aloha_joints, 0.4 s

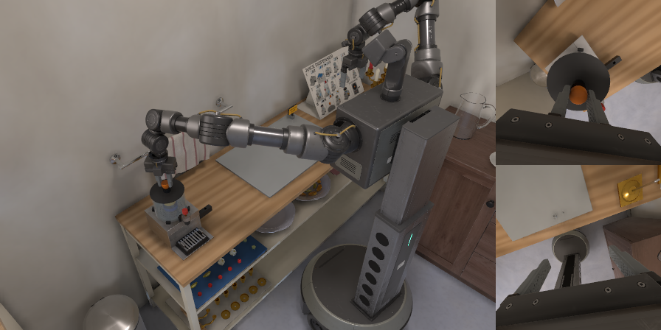R joints 149 29 -121 132 -56 38 -169, 373 -200 1175, 0 0 -100, 0 -100 0, 110. L joints 117 55 -145 50 -74 32 -142, 496 689 1008, 0 0 -100, -71 -71 0, 31. Torso joints 752. Base. Camera -619 1095 2094, 61 -44 -66, -61 -79 -4
[2.042, 0.961, -2.530, 0.881, -1.294, 0.559, -2.487, 0.28, 2.605, 0.503, -2.107, 2.309, -0.980, 0.671, -2.949, 1.00, 0.752, 0.000, 0.000, 0.000]

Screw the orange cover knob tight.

[2.064, 0.959, -2.579, 0.906, -1.260, 0.580, -2.746, 0.01, 2.606, 0.503, -2.106, 2.310, -0.980, 0.671, -2.948, 1.00, 0.752, 0.000, 0.000, 0.000]
